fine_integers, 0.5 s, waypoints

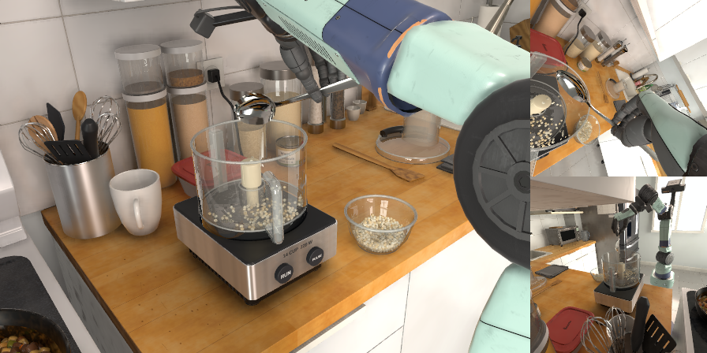R 489 -244 350, -11 -32 -94, 64 -74 18, 0, tips 15 41 124, 22 53 125, 3 52 125, -12 51 119, -27 50 109. Camera -14 236 555, 72 -54 -45, -62 -79 -4
48852,-24443,34954,26861,9587,-3192,0,1498,4124,12379,2172,5296,12530,312,5247,12450,-1219,5098,11923,-2726,5018,10927

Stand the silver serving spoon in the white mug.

62013,-15595,37252,21139,11164,-6112,0,1490,6952,10966,1890,3195,11435,397,4942,12327,-1102,4617,11745,-2766,5033,10897
